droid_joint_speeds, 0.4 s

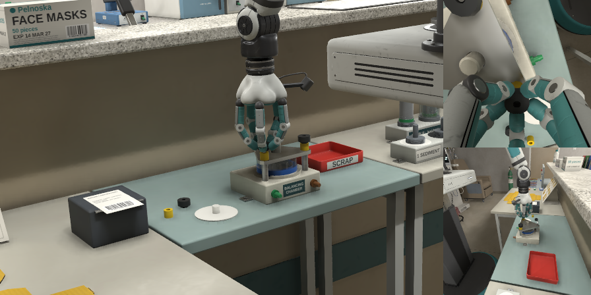R joints -9 42 114 0 25 -92, 524 72 130, 0 0 -100, -19 98 0, 21, tips 0 -19 147, 18 -5 147, 11 15 147, -11 15 146, -19 -6 147. Torso joints 799. Base. Camera -678 972 532, 81 -53 -26, -56 -82 -6

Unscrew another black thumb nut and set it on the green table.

[0.00, 0.00, -0.01, -0.01, 0.00, -1.90, 0.96, 0.000, 0.000, 0.000, 0.000, 0.000, 0.000, 0.000, 0.000, 0.000, 0.000, 0.000, 0.000, 0.000, 0.000, 0.000, 0.000, 0.000, 0.000, 0.000]
